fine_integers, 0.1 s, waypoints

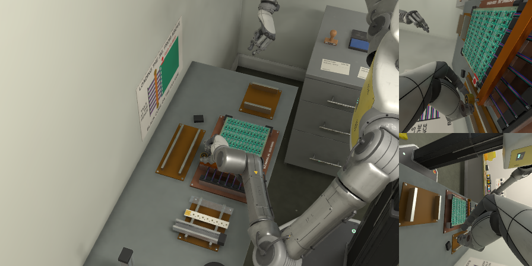R 513 -426 211, 48 43 -76, -67 74 0, 3, tips 16 37 135, 17 65 136, 7 47 80, -11 43 71. L 574 31 83, 64 -5 -77, 6 100 -2, 9, tips 16 -33 134, 17 -67 135, 7 -49 67, -11 -47 60. Base. Camera 318 1043 1465, 17 -62 -77, -96 -28 1
51275,-42567,21135,-8858,23034,3173,298,1624,3684,13469,1728,6464,13581,652,4741,7989,-1067,4332,7086,57382,3099,8251,639,24449,-456,935,1560,-3255,13411,1736,-6742,13536,690,-4877,6734,-1079,-4667,6024,0,0,0

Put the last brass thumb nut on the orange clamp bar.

51262,-42560,21159,-8995,23066,3151,395,1610,3696,13467,1683,6457,13599,649,4727,7937,-1068,4333,7026,57401,3121,7670,708,24455,-489,0,1735,-5105,12816,1970,-5003,12947,689,-4880,6726,-1078,-4673,6023,-28,25,2
